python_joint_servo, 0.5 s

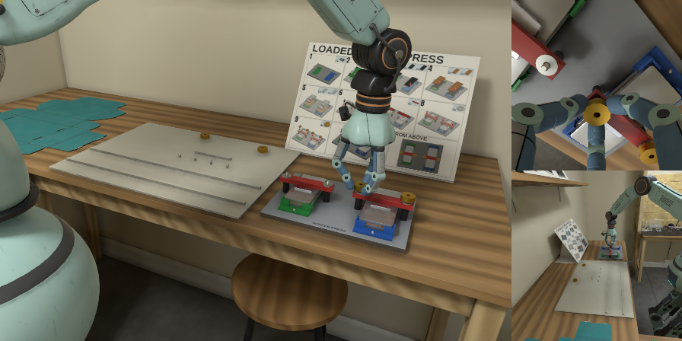R joints 40 49 78 6 48 32, 446 -389 66, 0 0 -100, 24 -97 0, 21, tips 0 -18 146, 15 10 146, -16 9 146. Torso joints 289. Base. Camera -289 -496 424, 83 37 -42, 42 -91 3
arm.servo_j([0.695, 0.857, 1.361, 0.104, 0.832, 0.566])
arm.gripper.move(0.021)
arm.move_thumb(0.000, -0.018, 0.146)
arm.move_index(0.015, 0.010, 0.146)
arm.move_middle(-0.016, 0.009, 0.146)
torso.move(0.289)
base.move(0.000, 0.000, 0.000)

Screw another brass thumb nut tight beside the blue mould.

arm.servo_j([0.698, 0.855, 1.363, 0.113, 0.830, 1.668])
arm.gripper.move(0.006)
arm.move_thumb(0.000, -0.008, 0.142)
arm.move_index(0.002, 0.004, 0.140)
arm.move_middle(-0.004, 0.001, 0.140)
